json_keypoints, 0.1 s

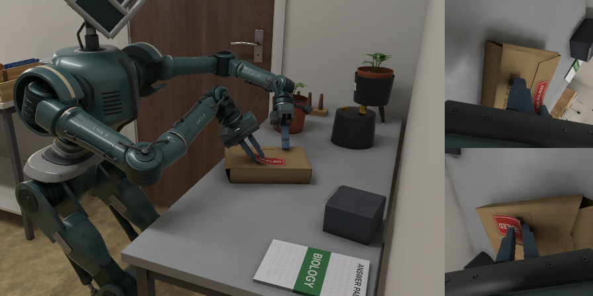R 508 96 74, 53 22 -82, -75 -32 -58, 14. L 557 225 64, 27 -59 -76, 30 -70 65, 0. Base. Camera 875 -1000 569, -37 85 -38, 92 40 1
{"right": {"points": [444.5, 69.3, 172.3, 520.8, 101.6, 83.9, 495.7, 90.7, 64.5]}, "left": {"points": [524.1, 296.5, 155.4, 559.8, 218.4, 71.0, 553.8, 232.3, 57.9]}, "base": [0.0, 0.0, 0.000]}

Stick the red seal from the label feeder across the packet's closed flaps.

{"right": {"points": [445.3, 69.3, 171.7, 521.6, 102.1, 83.4, 495.8, 90.9, 63.7]}, "left": {"points": [524.5, 296.0, 151.2, 559.7, 218.2, 66.2, 553.6, 232.5, 53.0]}}
